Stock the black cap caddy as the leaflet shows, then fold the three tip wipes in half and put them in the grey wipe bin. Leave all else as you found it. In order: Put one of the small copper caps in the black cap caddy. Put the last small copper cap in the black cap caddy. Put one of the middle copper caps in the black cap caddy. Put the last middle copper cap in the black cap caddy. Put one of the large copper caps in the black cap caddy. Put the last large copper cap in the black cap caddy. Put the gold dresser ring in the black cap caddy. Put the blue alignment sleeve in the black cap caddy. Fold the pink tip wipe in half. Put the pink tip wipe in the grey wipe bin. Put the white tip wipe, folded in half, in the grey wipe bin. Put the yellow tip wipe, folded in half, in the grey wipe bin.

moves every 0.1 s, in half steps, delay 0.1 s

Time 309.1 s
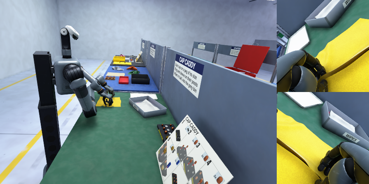C519 R434658614501600500600499507018t517530623i525564624m506565624r487541559e417633525 L432657661501600500400501493000t519454617i525437623m506441621r487459560e327574682

Rt500498500r500500502 Lt499501502i500505499m500504500
Rt500498500r500500503 Lt499505503i500503500m500502501r500499498
Lt499506503r500499498
Rm500497500r500499503 Lt499507503i500501501m500501501
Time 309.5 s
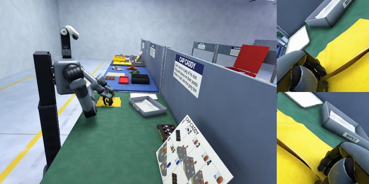C519 R434658614501600500600499507020t517528623i525564624m506565624r487541561e417633525 L432657661501600500400501493000t519457619i525439623m506443622r487458557e327574682

Lt499506502m500500501
Lt499504502r500501502
Rr500500501 Lt499503501r500501503
Rr500500501 Lt499503501r500501504
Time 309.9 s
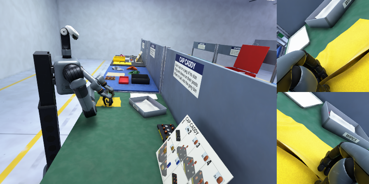C519 R434658614501600500600499507020t517528623i525564624m506565624r487540564e417633525 L432657661501600500400501493007t518464622i525439624m506443623r487458557e327574682

Rt500501500i500499500m500496500 Lt500499500i500501500m500501500r500501504
Rt501510498i500495499m500492498 Lt501490497i500505499m500505499
Rt502521494i499490497m500487496r500500498 Lt502479492i499510497m500510496r500500499
Rt503527489i499487495m500483493r500500497 Lt503475489i499514495m500512494
